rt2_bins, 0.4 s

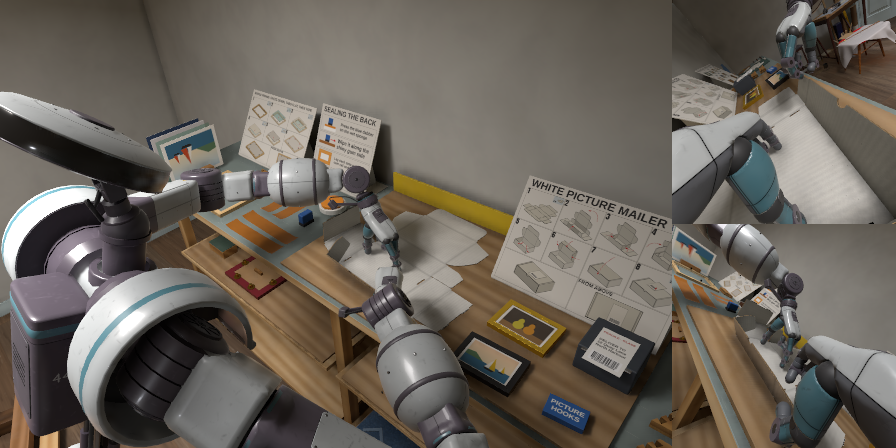R 611 -90 68, 30 21 -93, 75 55 37, 20, tips 24 30 133, 25 86 136, 9 54 93. L 764 73 29, 1 -1 -100, 3 100 -1, 72, tips 21 6 152, 22 -119 154, 9 -54 87. Base. Camera -42 -705 938, 52 64 -57, 73 -68 -9

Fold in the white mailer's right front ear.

0 143 127 101 128 128 128 212 128 128 128 128 128 128 128 128 128 128 128 128 128 128 128 132 128 128 128 127 127 128 128 128 126 128 128 128
